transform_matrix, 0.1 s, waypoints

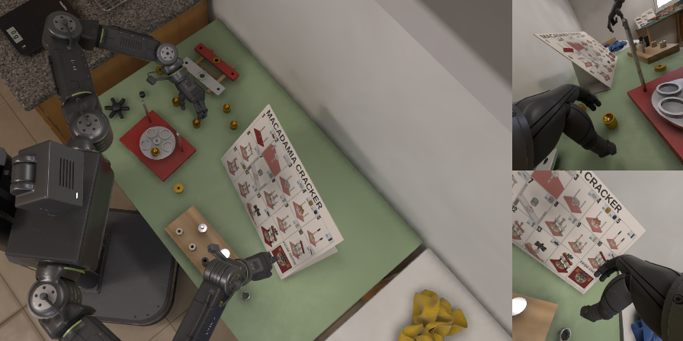R 527 -65 177, 0 0 -100, 87 50 0, 54, tips 13 6 104, 20 73 105, 5 73 105, -8 34 55, -18 33 50. L 285 413 48, 9 -38 -92, -84 46 -28, 63, tips 10 2 104, 20 -73 106, 5 -73 106, -8 -34 56, -18 -33 50. Base. Camera 488 -279 1550, 1 33 -94, 99 10 4
right matrix: -0.499 0.866 -0.004 0.527 0.866 0.499 0.005 -0.065 0.006 -0.001 -1.000 0.177; gripper: 0.054; thumb: 0.013 0.006 0.104; index: 0.020 0.073 0.105; middle: 0.005 0.073 0.105; ring: -0.008 0.034 0.055; little: -0.018 0.033 0.050
left matrix: -0.529 -0.843 0.094 0.285 -0.801 0.461 -0.382 0.413 0.279 -0.277 -0.919 0.048; gripper: 0.063; thumb: 0.010 0.002 0.104; index: 0.020 -0.073 0.106; middle: 0.005 -0.073 0.106; ring: -0.008 -0.034 0.056; little: -0.018 -0.033 0.050
base: 0.000 0.000 0.000

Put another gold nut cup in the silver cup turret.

right matrix: -0.505 0.863 -0.003 0.526 0.863 0.505 0.003 -0.065 0.004 -0.001 -1.000 0.177; index: 0.021 0.073 0.105; little: -0.018 0.033 0.049
left matrix: -0.524 -0.849 0.069 0.262 -0.828 0.488 -0.276 0.430 0.201 -0.202 -0.959 0.053; gripper: 0.055; thumb: 0.012 -0.005 0.104
